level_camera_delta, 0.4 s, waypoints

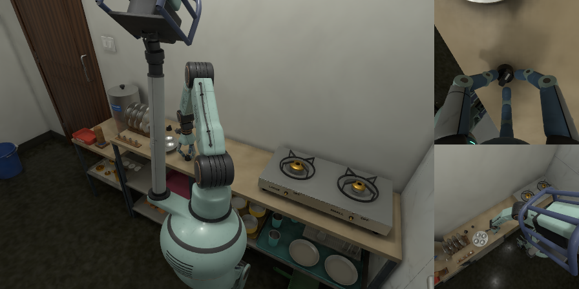R -156 881 1136, 0 100 1, 96 0 29, 34, tips 0 -25 146, 22 12 147, -21 12 147. Base. Camera 917, 1 58 81, 100 -1 0

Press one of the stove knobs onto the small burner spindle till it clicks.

R500505500500500500491t500505500i496498500m505497500 B500500500
